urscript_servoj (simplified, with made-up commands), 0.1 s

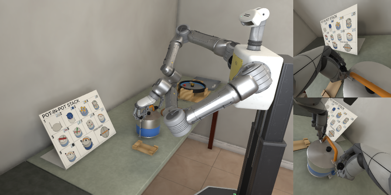R joints 91 60 -113 121 -146 45 -74, 539 -173 147, -2 14 -99, 99 13 0, 21, tips 15 32 134, 26 69 135, 7 68 135, -11 43 71. L joints 53 21 -69 104 19 -105 113, 617 -12 148, 7 -12 -99, -86 -50 0, 21, tips 16 -33 135, 25 -69 135, 7 -70 136, -11 -44 71. Torso joints 791. Base. Camera 440 1290 822, 10 -92 -39, -99 -13 4
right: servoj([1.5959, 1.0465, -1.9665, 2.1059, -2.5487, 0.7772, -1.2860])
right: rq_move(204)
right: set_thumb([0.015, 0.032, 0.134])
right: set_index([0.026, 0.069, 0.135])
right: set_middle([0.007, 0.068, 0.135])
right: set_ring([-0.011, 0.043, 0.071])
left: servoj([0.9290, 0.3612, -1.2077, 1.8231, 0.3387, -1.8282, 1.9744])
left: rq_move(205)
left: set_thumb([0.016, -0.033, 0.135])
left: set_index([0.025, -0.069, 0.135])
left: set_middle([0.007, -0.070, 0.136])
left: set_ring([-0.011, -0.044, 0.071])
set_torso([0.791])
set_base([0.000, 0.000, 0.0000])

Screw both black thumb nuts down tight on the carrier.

right: servoj([1.5773, 1.0194, -1.9346, 2.1198, -2.5363, 0.9077, -1.1705])
right: rq_move(243)
right: set_thumb([0.015, 0.031, 0.134])
right: set_index([0.025, 0.070, 0.135])
right: set_middle([0.007, 0.063, 0.135])
right: set_ring([-0.011, 0.043, 0.072])
left: servoj([0.9442, 0.4218, -1.2437, 1.8621, 0.3563, -1.7089, 1.8712])
left: rq_move(242)
left: set_thumb([0.016, -0.034, 0.135])
left: set_index([0.025, -0.068, 0.135])
left: set_middle([0.007, -0.067, 0.135])
set_torso([0.792])
set_base([0.000, 0.000, -0.0001])
